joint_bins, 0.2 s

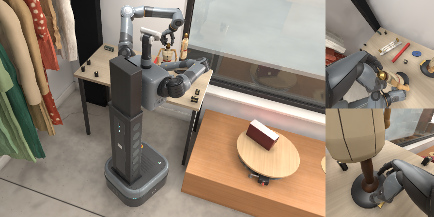R joints 95 17 -101 100 -140 69 -20, 453 155 30, 18 52 -83, 91 -42 -6, 42, tips 19 6 124, 27 84 125, 6 44 74, -13 41 66. L joints 130 71 -109 98 -66 110 -34, 463 186 354, 5 -20 -98, 25 -95 21, 34, tips 17 -21 123, 26 -72 125, 6 -72 125, -13 -40 66. Torso joints 578. Base. Camera -967 -1007 1428, 57 47 -68, 69 -72 8

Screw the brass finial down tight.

128 128 128 128 128 128 128 110 128 128 128 128 128 128 128 128 128 128 128 128 125 120 119 113 159 134 204 91 128 128 128 128 128 128 128 128 128 128 128 129 128 128 128 128
